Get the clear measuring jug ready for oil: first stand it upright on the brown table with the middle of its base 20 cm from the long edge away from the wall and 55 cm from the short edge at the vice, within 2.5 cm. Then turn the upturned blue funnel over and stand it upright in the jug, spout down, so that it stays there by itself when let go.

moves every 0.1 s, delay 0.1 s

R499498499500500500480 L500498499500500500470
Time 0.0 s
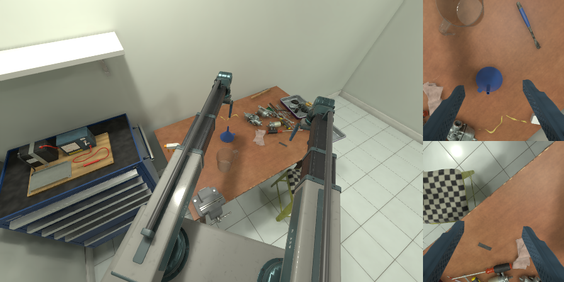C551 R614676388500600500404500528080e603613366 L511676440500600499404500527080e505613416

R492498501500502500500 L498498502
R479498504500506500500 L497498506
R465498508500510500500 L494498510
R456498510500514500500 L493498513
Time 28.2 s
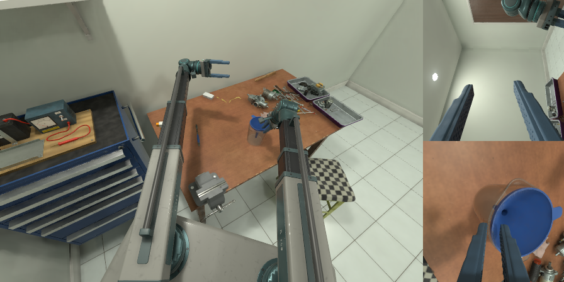C551 R569672406491593535486464592024e568613359 L516606449593488466507599487055e459613445

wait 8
R500497499 L500497499
R500492499e500494501 L500492499e500494500
R500484499e500486501 L500484499e500486500
R500476499e500480499 L500475498e500480500
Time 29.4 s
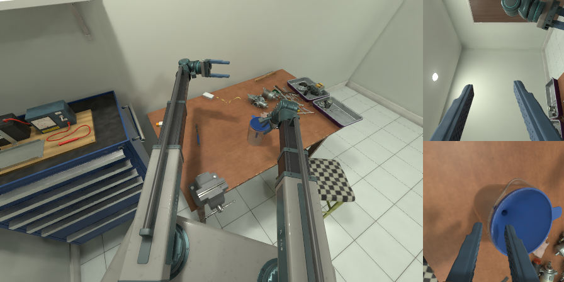C551 R569672406491593535486464592030e568613359 L516606449593489466507599487055e459613445

R500470499e501477497 L500470498e501477500
R500469499e501477497 L500469499e501477500
R500469499e501477498 L501471499e501477501
R500471499e500477500 L501472499e501477500
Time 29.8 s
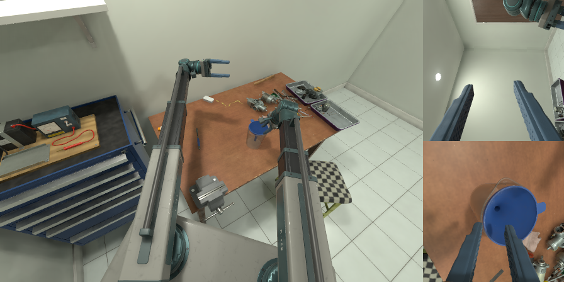C551 R569671406491593537486462592030e569612358 L516606449593487466509599486055e460612445

R500471499e500478500 L500473499e500478500
R500474499e500477502 L500476499e499477501
R500480499e499481504 L500483498e499481500
hold
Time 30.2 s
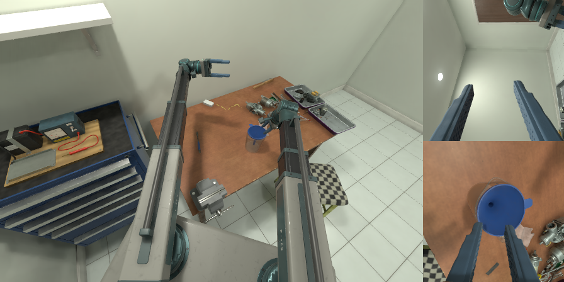C551 R569671406491593536486463592030e569613359 L516606449593488466508599486055e460613445

hold
hold
L500498499
hold
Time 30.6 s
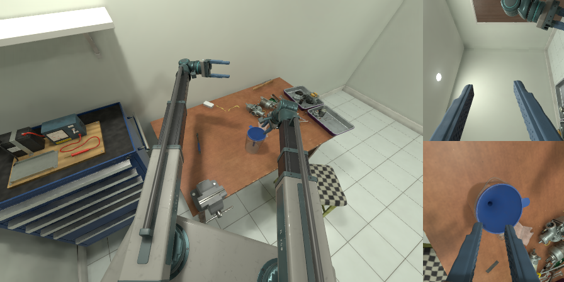C551 R569672406491593535486464592030e568613359 L517607449593489466507599487055e460613445

hold
L500498499
hold
hold
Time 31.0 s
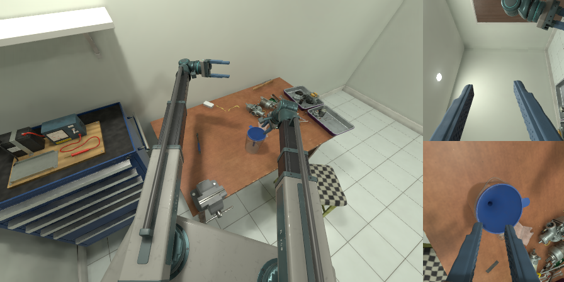C551 R569672406491593535486464592030e568613359 L516606449593489466507599487055e460613445

hold
hold
hold
hold
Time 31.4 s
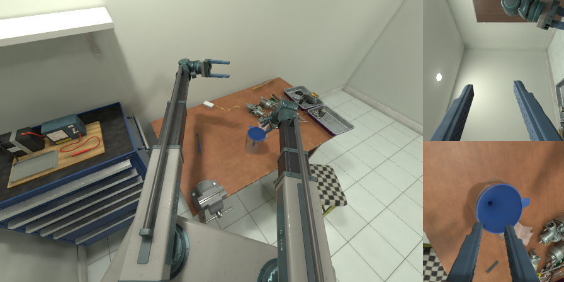C551 R569672406491593535486464592030e568613359 L516606449593489466507599487055e459613445

done
